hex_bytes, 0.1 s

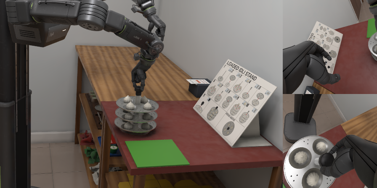R 38 514 1523, 14 96 -23, -55 27 79, 20, tips 13 16 104, 12 62 105, 5 36 54, -8 33 49, -18 34 44. L 98 353 1736, 0 100 0, -87 0 50, 25, tips 12 -13 104, 13 -65 105, 5 -37 62, -8 -34 56, -18 -33 50. Base. Camera 703, 3 33 94, 100 -9 0

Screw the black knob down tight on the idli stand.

7FC80780080D8ACA9FEFE800800800800800800800800800800800800800800800800800800800800800AF7800800800800800800800800800800800800800800800800800800
